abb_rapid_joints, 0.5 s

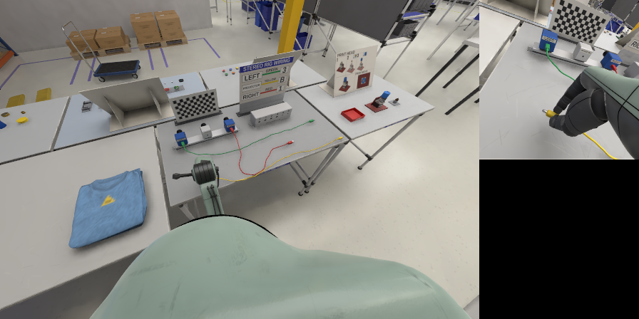R joints 2 1 131 1 -95 20, 536 22 66, 5 23 -97, 96 -29 -2, 0, tips 20 45 149, 21 70 152, 8 55 75, -14 52 67. Torso joints 657. Base. Head -20 54. Camera 99 -25 748, 55 -20 -81, -35 -94 0
MoveAbsJ [2.1,1.0,131.5,1.5,-94.8,20.3], vmax, fine, tool0;
g_MoveTo 0.0;
Set_thumb [20.2,44.7,149.0];
Set_index [21.1,70.3,151.6];
Set_middle [8.4,54.6,75.1];
Set_ring [-13.5,51.5,67.3];
Set_torso [657.4];
Set_base [0.0,0.0,0.0];
Set_head [-20.2,54.0];

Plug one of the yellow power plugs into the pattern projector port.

MoveAbsJ [-1.9,7.8,127.7,-13.5,-99.4,36.9], vmax, fine, tool0;
Set_thumb [23.2,64.3,142.0];
Set_index [25.2,49.1,143.8];
Set_middle [8.4,54.1,75.7];
Set_ring [-13.5,50.9,67.9];
